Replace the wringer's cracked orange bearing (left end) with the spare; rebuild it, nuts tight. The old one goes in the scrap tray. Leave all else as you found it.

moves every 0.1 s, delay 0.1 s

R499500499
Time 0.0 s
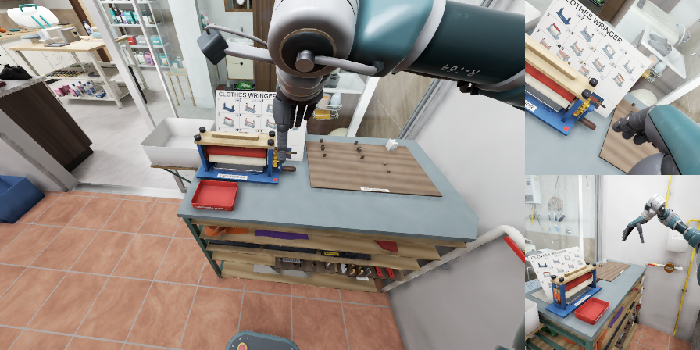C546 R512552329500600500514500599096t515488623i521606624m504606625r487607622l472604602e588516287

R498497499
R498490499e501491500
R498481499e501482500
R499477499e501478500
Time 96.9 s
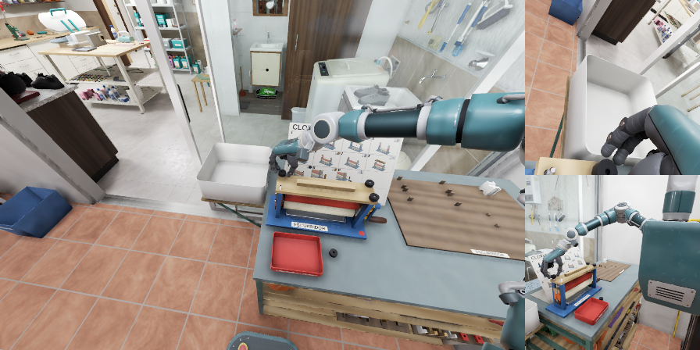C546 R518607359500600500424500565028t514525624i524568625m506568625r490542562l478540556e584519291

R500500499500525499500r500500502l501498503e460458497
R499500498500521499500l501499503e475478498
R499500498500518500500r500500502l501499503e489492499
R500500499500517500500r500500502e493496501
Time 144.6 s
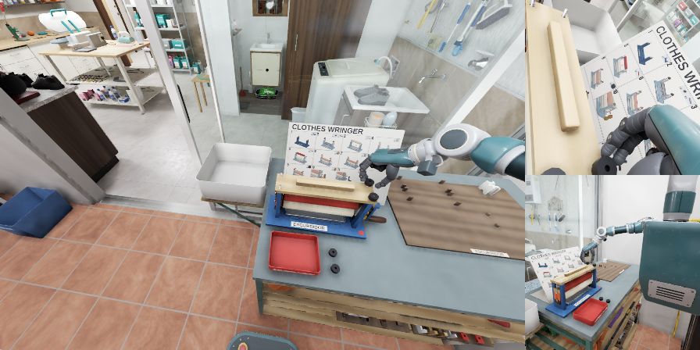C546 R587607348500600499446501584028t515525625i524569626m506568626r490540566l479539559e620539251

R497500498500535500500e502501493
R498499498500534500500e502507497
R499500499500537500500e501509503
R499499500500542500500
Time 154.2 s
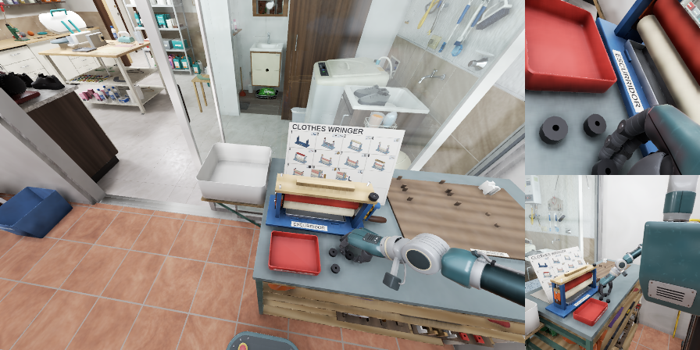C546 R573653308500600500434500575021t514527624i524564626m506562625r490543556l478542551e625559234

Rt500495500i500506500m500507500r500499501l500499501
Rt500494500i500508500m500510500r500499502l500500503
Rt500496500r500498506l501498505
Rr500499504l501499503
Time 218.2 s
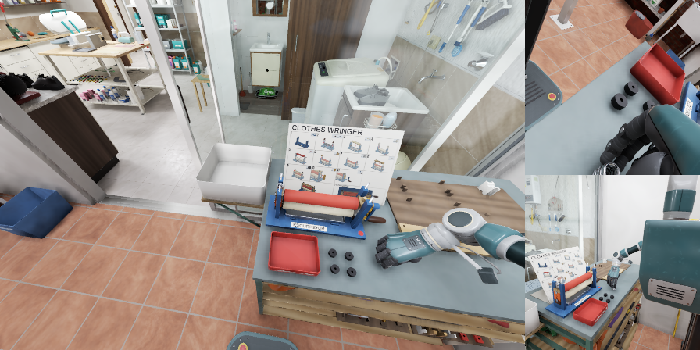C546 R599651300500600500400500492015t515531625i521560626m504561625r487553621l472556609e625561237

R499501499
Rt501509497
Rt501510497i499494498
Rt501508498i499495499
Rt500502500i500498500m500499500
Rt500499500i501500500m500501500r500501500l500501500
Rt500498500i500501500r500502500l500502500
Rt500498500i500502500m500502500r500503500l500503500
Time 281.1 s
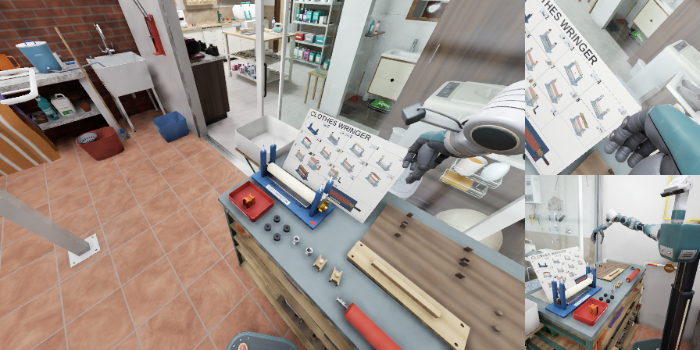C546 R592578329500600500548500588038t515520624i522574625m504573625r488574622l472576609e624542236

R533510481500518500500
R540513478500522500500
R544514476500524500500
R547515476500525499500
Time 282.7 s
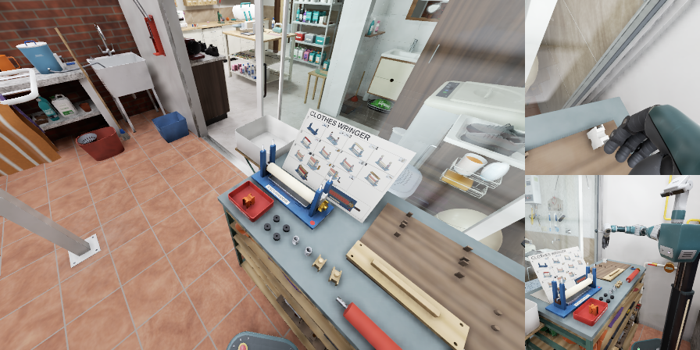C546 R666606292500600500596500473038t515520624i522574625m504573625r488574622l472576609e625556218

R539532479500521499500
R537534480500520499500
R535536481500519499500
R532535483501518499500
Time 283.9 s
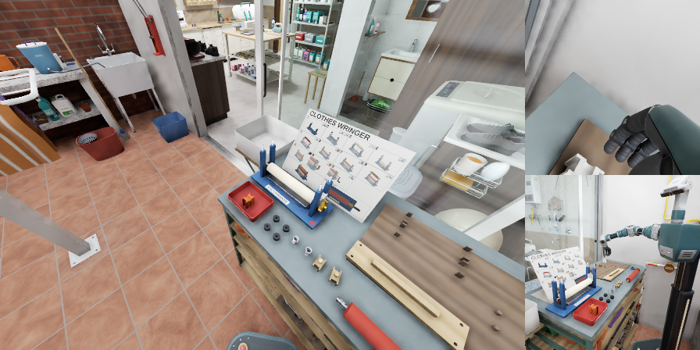C546 R694633278500600500570500429038t515520624i522574625m504573625r488574622l472576609e625556236

R499506498500502500500e499500510
R501513497500503500500
R502521498
R501527497500502500500
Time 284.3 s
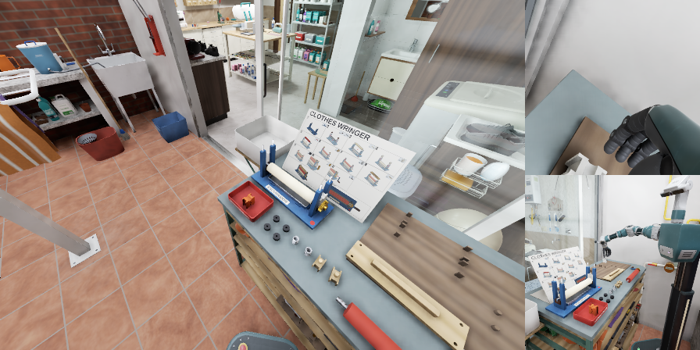C546 R695638278500600500568500427038t515520624i522574625m504573625r488574622l472576609e624558240

R499523498
R498515498
R498506498
hold
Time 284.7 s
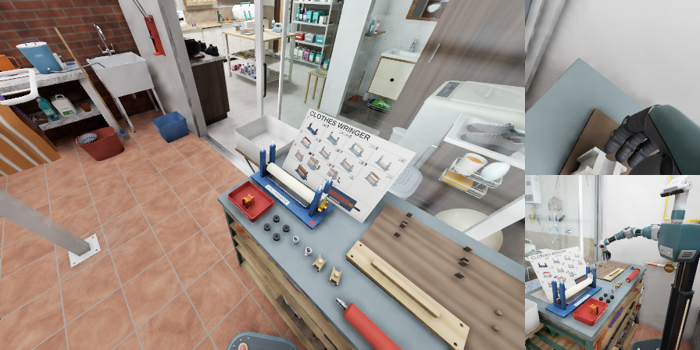C546 R695646277500600500567500426038t515520624i522574625m504573625r488574622l472576609e623561243

R498499499
hold
Rt500503500i499497500m500497500r500497500l500497500
R498498499t500505500i499495500m500495500r500495500l500494500
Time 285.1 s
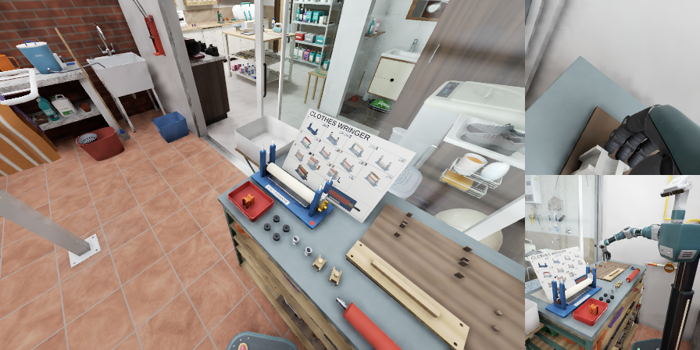C546 R696647278500600500567500426038t515521624i521573625m504573625r488573622l472575609e623561244

R498497499m500495500
Rt500504500i500495500m500495500r500495500l500495500
Rt500504500i500495500m500495500r500495500l500495500
Rt500504500i500495500m500495500r500495500l500495500
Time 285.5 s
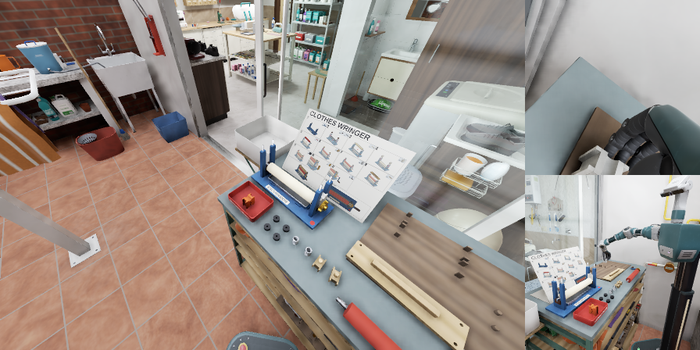C546 R696646278500600500567500426026t515526624i521567625m504567626r488567622l472568609e623561244

Rt500504500i500495500m500494500r500495500l500495500
Rt501500500i500499500m500499500r500495500l500495500
Rt501508498i500496499m500498499r500495500
Rt501517495i500493497m501497498
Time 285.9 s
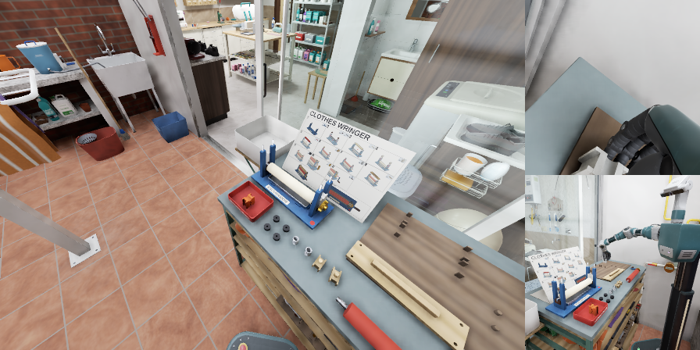C546 R696646278500600500567500426023t515527625i521564626m504564626r488561622l472562609e623561244

Rt502522493i500490497m501495498
Ri500489496m501494497
R498497499i499488496m500492497r500499500l500499500
R498491499
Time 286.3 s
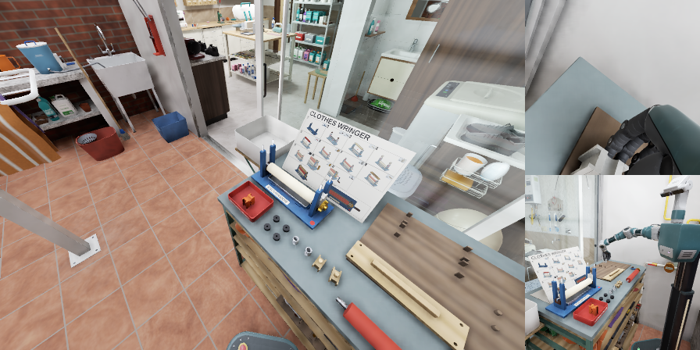C546 R696646278500600500567500426020t515530624i521564625m504565625r488559622l472561609e623561244

R498481499
R495467500500498500500
R491456502500496500500
R482452506500491500500
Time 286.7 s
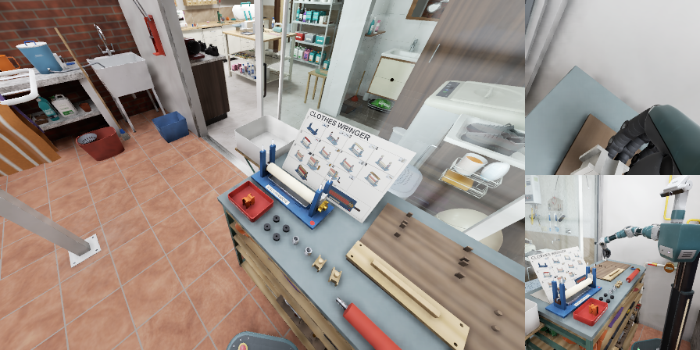C546 R694635278500600500569500428020t515530624i520564625m504564625r488558622l472561609e624556237

R473453511500487500500
R465456515500483500500
R460460518500480500500
R458463519500478500500
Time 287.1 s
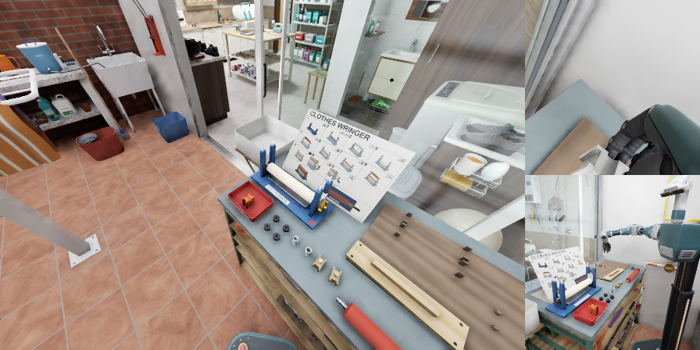C546 R682617284500600500584500445020t515530624i520564625m504564625r488558622l472561609e625555223

R456466520500478500500
R455469520500477500500
R454471521500476500500
R453473521500476500500
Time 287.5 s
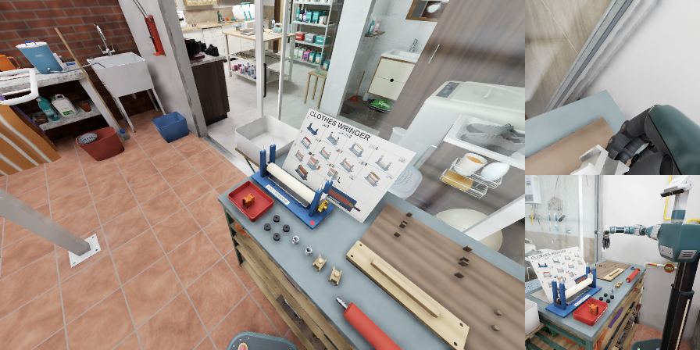C546 R664604293501600500597499475020t515530624i520564625m504564625r488558622l472561609e625555217

R452476522500476501500
R451479523500475501500t501519494
R450481523500474501500
R449483523500474500500
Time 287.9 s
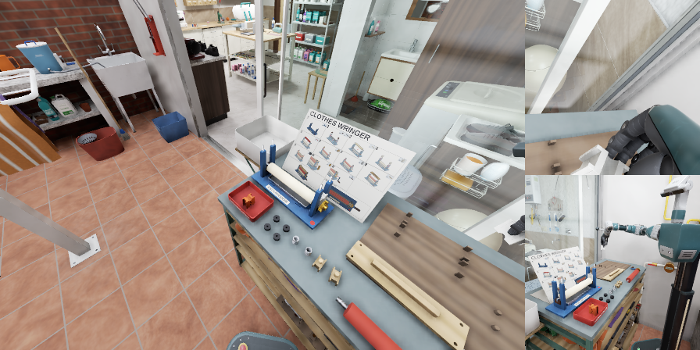C546 R645595303500600500599500510020t515529624i520564625m504564625r488558622l472561609e625555217

R449483523500474500500
R449484523500474500500
R449484523500474500500
R449484523500474500500
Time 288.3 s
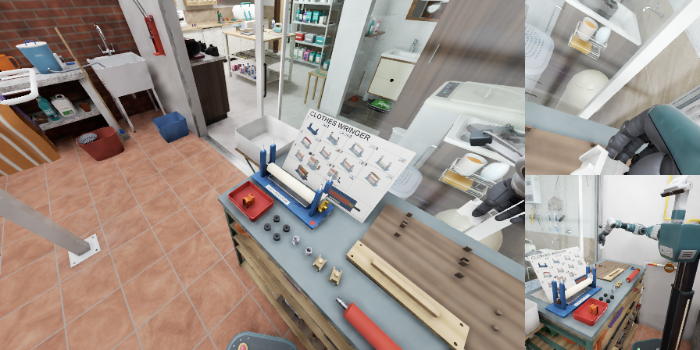C546 R624589313501600500589499546020t515529624i520564625m504564625r488558622l472561609e625553222

R449484523500474501500
R450484523500475501500
R450484523500475501500e498484520
R453485521500476500500e498480518
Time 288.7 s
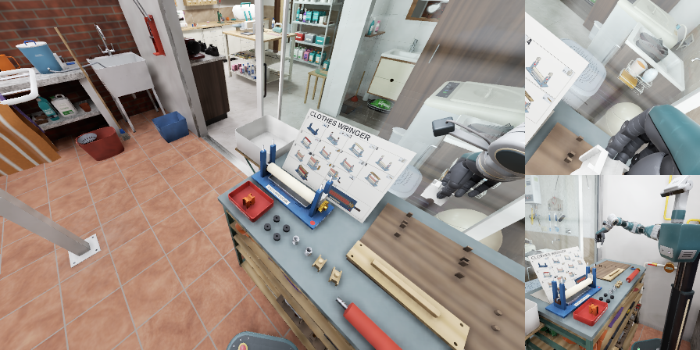C546 R604583322500600499566500575020t515529624i520564625m504564625r488558622l472561609e625549232

R459485518501479500500
R469490513501484500500
R480493509501490501500
R490496504500495501500
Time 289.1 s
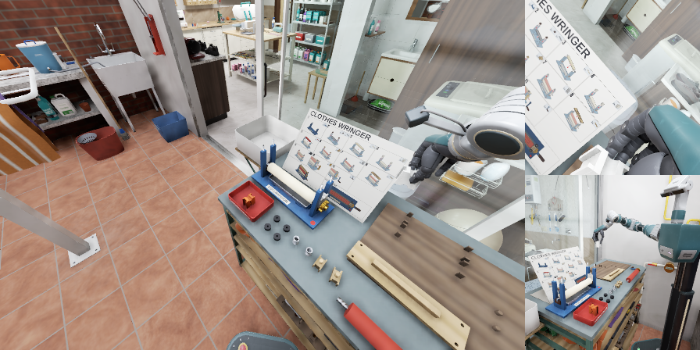C546 R591578329500600500547499588020t515529624i520564625m504564625r488558622l472561609e624543238

hold
hold
Rt500519494
hold
B501503497
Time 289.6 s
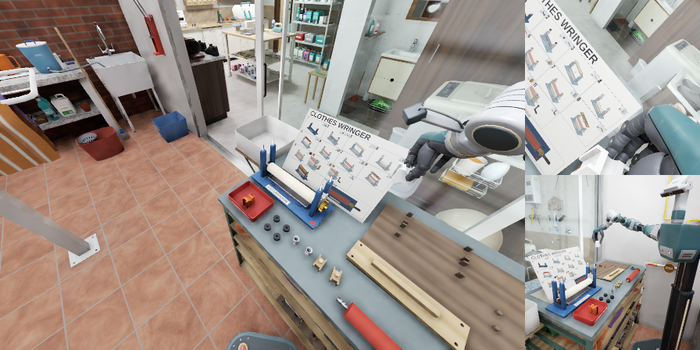C546 R590578329500600500545500589020t515530624i520564625m504564625r488558622l472561609e624543238

B504510491
B507520484
B510528477
B512536471
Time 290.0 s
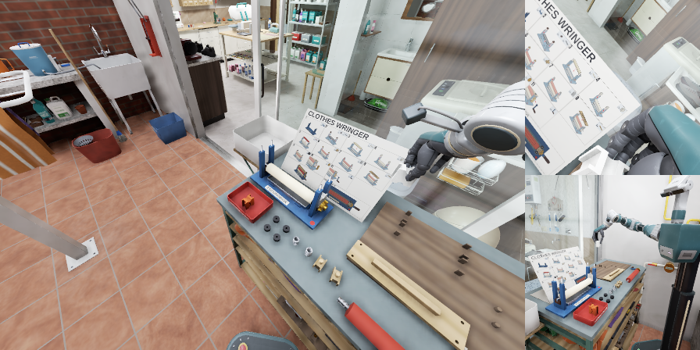C546 R589578329499600500545500589020t514530624i520564625m504564625r488558622l472561609e621542239

R497499499 B515542465
B518549460
B520554456
B522559451
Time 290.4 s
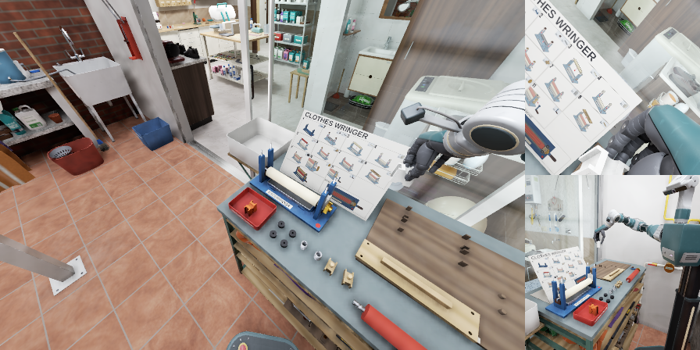C546 R590578329500600500545500589020t514530624i520564625m504564625r488558622l472561609e621543239

B524562448
B526565445
B526568443
B527569442
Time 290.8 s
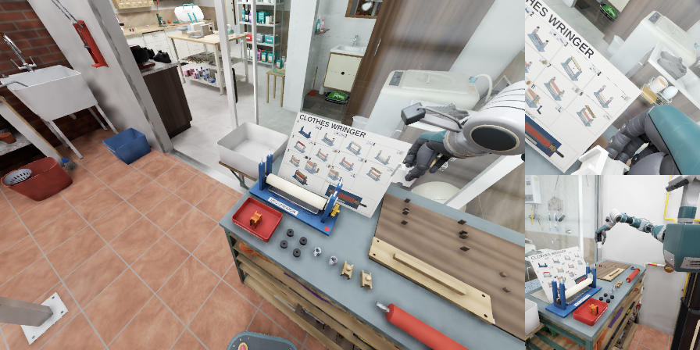C546 R590578329500600500545500589020t514530624i520564625m504564625r488558622l472561609e621543238

B527569442
B527569442
B526568443
B525565446
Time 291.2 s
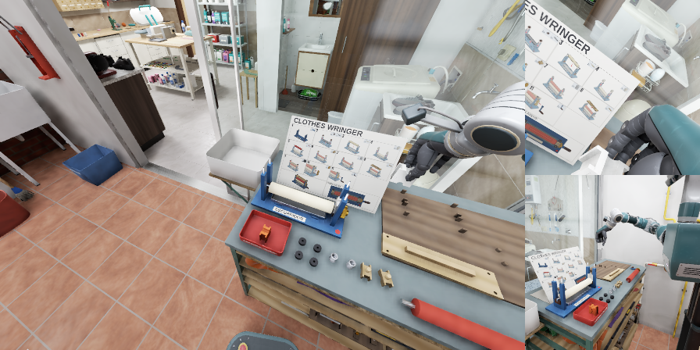C546 R590578329500600500545500589020t514530624i520564625m504564625r488558622l472561609e621543238

B523561449
B522557452
B520552456
B517546462
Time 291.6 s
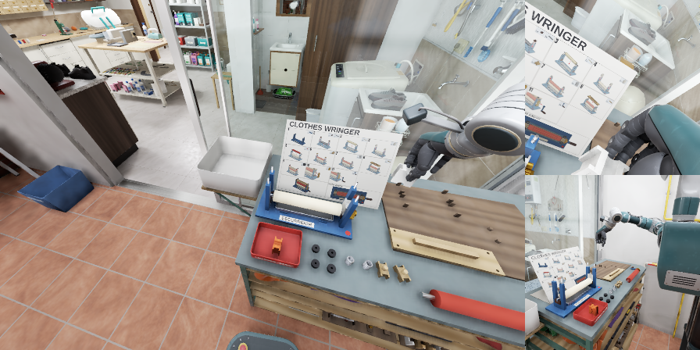C546 R591578329500600500545500589020t514530624i520564625m504564625r488558622l472561609e622543238

B514539467
B511532473
B509525479
B506517486
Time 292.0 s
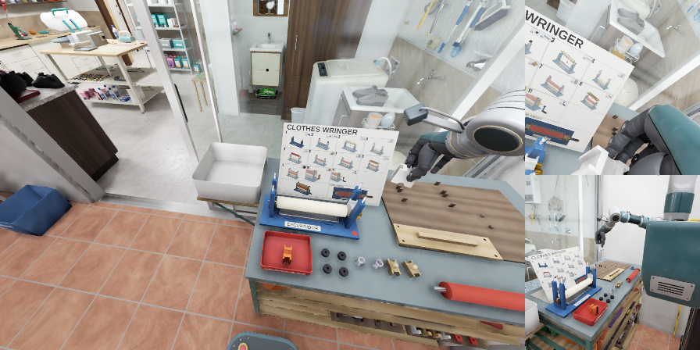C546 R591578329500600500545500589020t514530624i520564625m504564625r488558622l472561609e624543237

B503509493
hold
hold
hold
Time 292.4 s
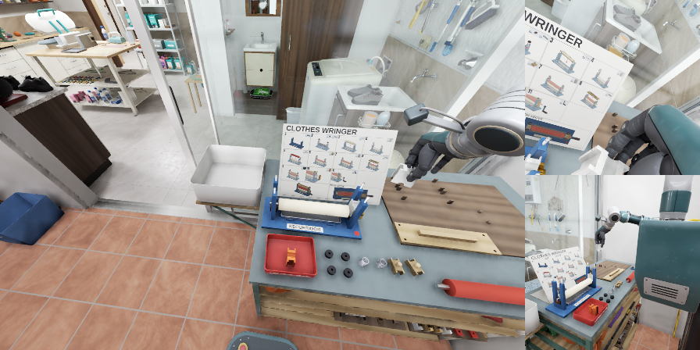C546 R591578329500600500545500589020t514530624i520564625m504564625r488558622l472561609e625543238

hold
hold
hold
hold
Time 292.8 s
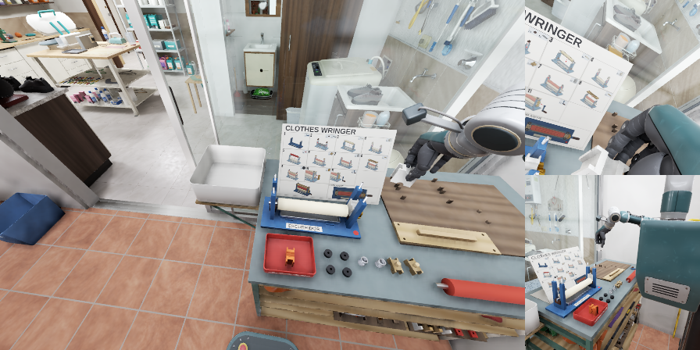C546 R590578329500600500545500589020t514530624i520564625m504564625r488558622l472561609e624543238

hold
R493500500500496500500t502519494i500488497m500492497
R486501502500492500500
R475503506500485500500
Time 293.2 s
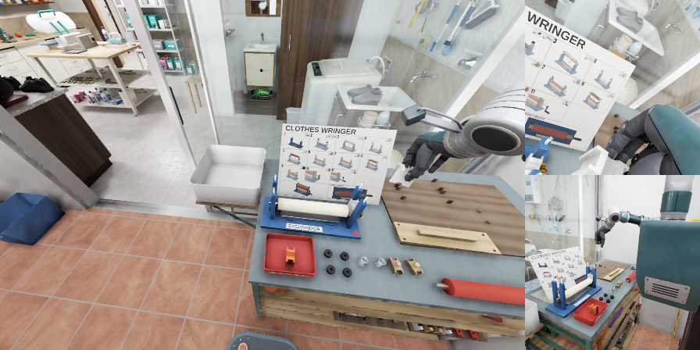C546 R588578330500600500541500591020t515530624i521564625m503564625r488558622l472561609e624543239

R466505508500479500500
R456507510500473500500
R450508512501469500500
R448508513501466500500e493493523
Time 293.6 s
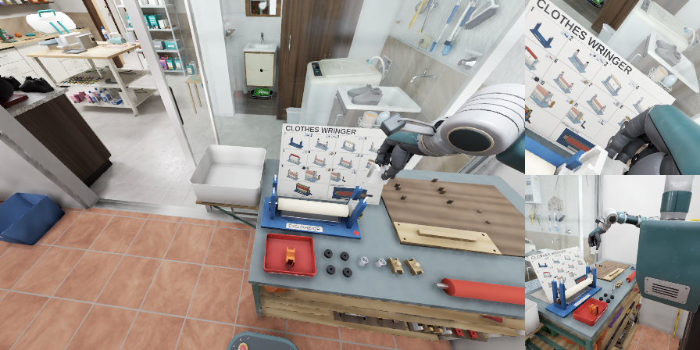C546 R571581334500600500505500600020t515530624i521564626m503564625r488558622l472561609e622541246

R448508513501466500500
R448508513501466501500
R447509513500466501500
R447508513500466501500
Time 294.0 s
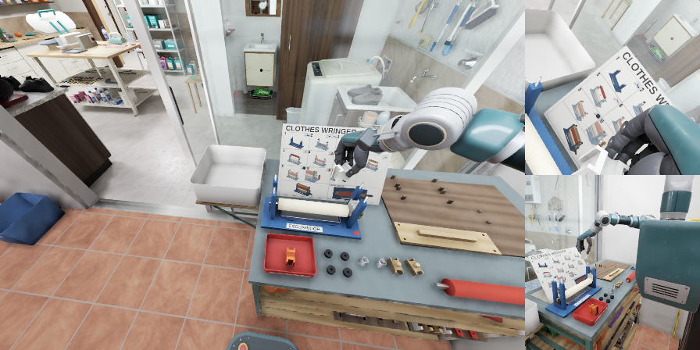C546 R551585340500600500458501591020t515530624i521564626m503564625r488558622l472561609e618539259

R447508513501466501500
R447509513501467501500e477503541
R447509513501467500500e473505543
R448508513501467500500e469510544
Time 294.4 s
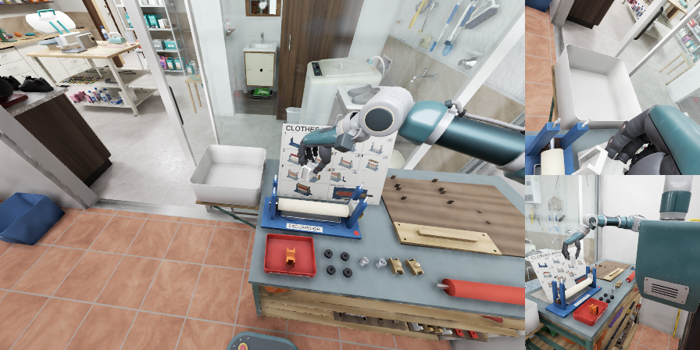C546 R529588346500600500420500561020t515530624i521564626m503564625r488558622l472561609e608540276

R451509512501467501500e467515542
R460512509500471501500
R471516506500475500500
R484523503501483500500
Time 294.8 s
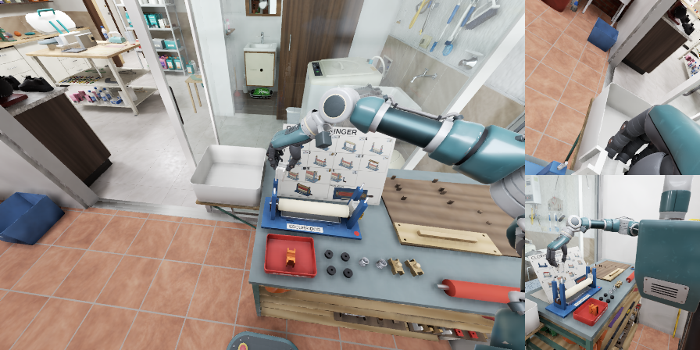C546 R513594350500600499403500523020t515530624i521564626m503564625r488558622l472561609e596546291

R494527500501490500500
R499525499
R500518499500499500500
R499510499
